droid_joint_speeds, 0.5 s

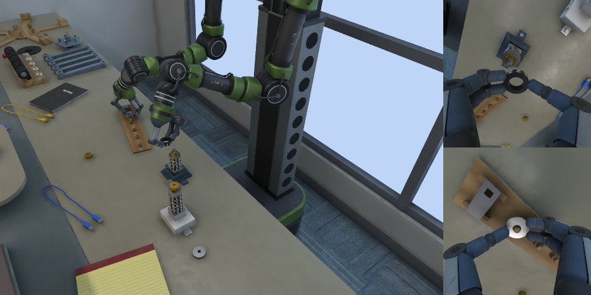R joints 0 -3 97 -33 -71 -121, 486 -279 17, 0 0 -100, -58 82 0, 24, tips 0 -20 128, 12 21 130, -12 20 130. L joints -18 5 110 -27 -83 -141, 521 126 141, 0 0 -100, 91 42 0, 30, tips 0 24 129, 12 -23 130, -12 -23 131. Torso joints 636. Base. Camera 908 947 848, -46 -62 -63, -81 59 1

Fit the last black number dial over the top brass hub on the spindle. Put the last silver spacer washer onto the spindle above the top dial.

[0.00, 0.00, 0.00, 0.00, 0.00, 0.00, 0.84, 0.000, 0.000, 0.000, 0.000, 0.000, 0.000, 0.000, 0.000, 0.000, -0.02, -0.02, 0.03, 0.00, 0.00, 0.00, 0.88, 0.000, 0.000, 0.000, 0.000, 0.000, 0.000, 0.000, 0.000, 0.000, 0.000, 0.000, 0.000, 0.000]
